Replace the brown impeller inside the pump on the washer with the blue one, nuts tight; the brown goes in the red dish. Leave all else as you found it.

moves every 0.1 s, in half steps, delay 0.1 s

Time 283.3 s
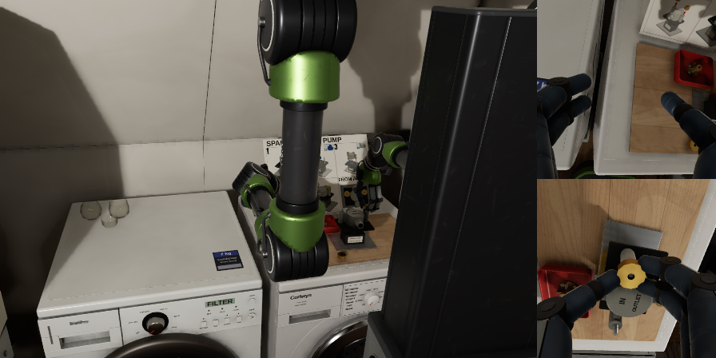C523 R586659568502600495542495410014t500486642i512519645m488515645e613595471 L508646539497574567595481526067t500543645i512459646m488458647e514604413

hold
Rt500533479i500464480
hold
Rt500526486i500472487m500478490
R504508495t500509496i500490497m500492497
R504506495t500499500i500501500m500501500
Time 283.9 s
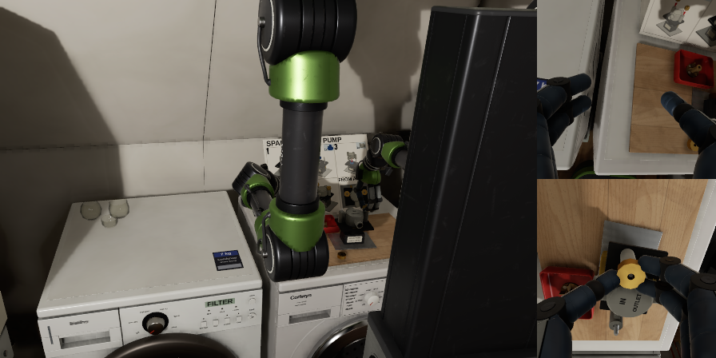C523 R586659568502600495541495409015t500485642i512519645m488515645e613595471 L508646539497574567595481526067t500543645i512459646m488458647e514604413

R504504495t500498500i500502500m500502500
R503500497t500498500i500503500m500503500
R503492497t500497500i500503500m500503500
R502482496500498500500t500494502i500504501m500507501
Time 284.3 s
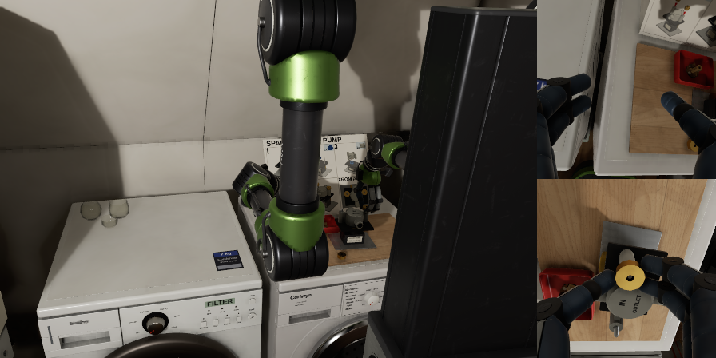C523 R586660568502600495540495409022t500482643i512523646m488519645e613595471 L508646539497574567595481526067t500543646i512459646m488458647e514604413

R500462494503488499500t500492503i500503501m500508502
R496446490505470498500m500506501
R490448483512440496500
R486462475517408496500
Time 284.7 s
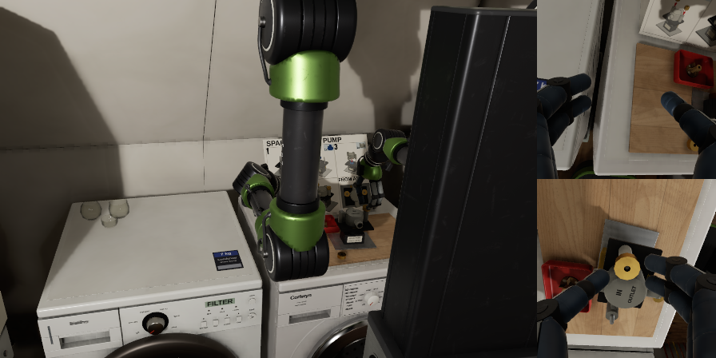C523 R586653567504600498552496415034t500474645i512525646m488526646e614596469 L508646539497574567595481526067t500543645i512459646m488458647e514604413

R482478469521384496500t500499500
R481486466524368495500
R478492465525362491500
R477494467524358488500
